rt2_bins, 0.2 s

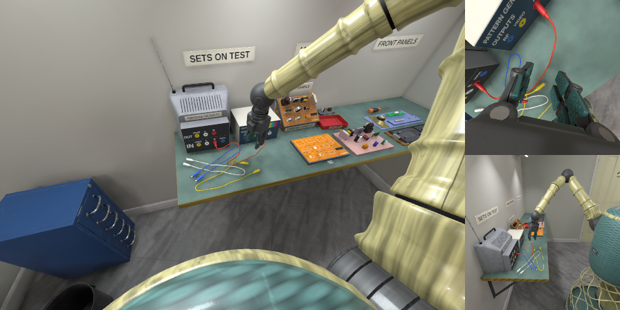R 650 -322 124, 16 -5 -99, -91 -40 -13, 44. Camera 127 -29 614, 67 -24 -70, -34 -94 0

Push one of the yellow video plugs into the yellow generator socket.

0 125 145 122 136 135 84 155
